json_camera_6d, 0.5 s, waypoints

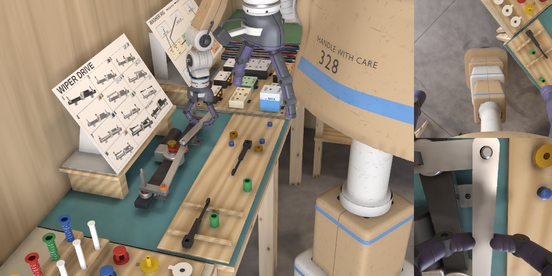R -20 -41 1619, 2 89 46, 90 18 -39, 13, tips 0 -15 129, 0 14 129. L 96 -76 828, 7 84 54, -54 -42 73, 126, tips 0 75 146, 0 -74 147. Base. Camera 915, -7 -84 -54
{"right": {"position": [-0.020, -0.041, 1.619], "rotation": [0.429, -0.420, 0.800, 0.903, 0.179, -0.390], "gripper": 0.013, "thumb": [0.000, -0.015, 0.129], "index": [0.000, 0.014, 0.129]}, "left": {"position": [0.096, -0.076, 0.828], "rotation": [-0.842, 0.341, -0.419, -0.535, -0.423, 0.731], "gripper": 0.126, "thumb": [0.000, 0.075, 0.146], "index": [0.000, -0.074, 0.147]}, "base": [0.000, 0.000, 0.000]}

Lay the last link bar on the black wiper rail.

{"right": {"position": [-0.019, -0.038, 1.621], "rotation": [0.441, -0.413, 0.797, 0.897, 0.182, -0.402], "gripper": 0.000, "thumb": [0.000, 0.002, 0.117], "index": [0.000, -0.012, 0.111]}, "left": {"position": [0.096, -0.076, 0.828], "rotation": [-0.842, 0.340, -0.419, -0.535, -0.424, 0.731], "gripper": 0.126, "thumb": [0.000, 0.075, 0.146], "index": [0.000, -0.074, 0.147]}, "base": [0.000, 0.000, 0.001]}
